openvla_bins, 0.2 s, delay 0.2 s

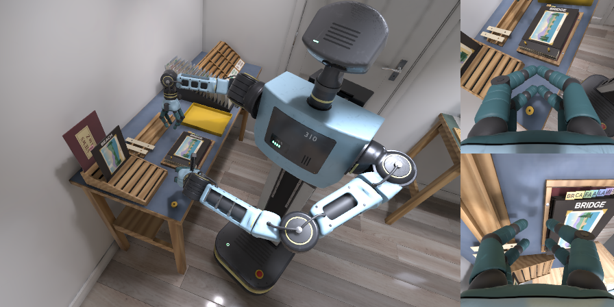R -281 -143 1139, -7 83 56, 95 22 -21, 26, tips 19 -22 131, 19 21 131, -19 21 131, -19 -21 131. L -171 77 896, -33 -10 94, 93 12 34, 0, tips 19 6 130, 19 -7 130, -19 -6 130, -19 7 130. Base. Camera 1667, 11 -67 -73

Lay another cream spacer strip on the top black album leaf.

113 140 119 141 81 87 61 128 128 128 128 128 128 128 128 128 128 128 128 128 128 128 128 128 128 0 128 128 128 128 128 128 128 128 128 128 128 128 128 128 128
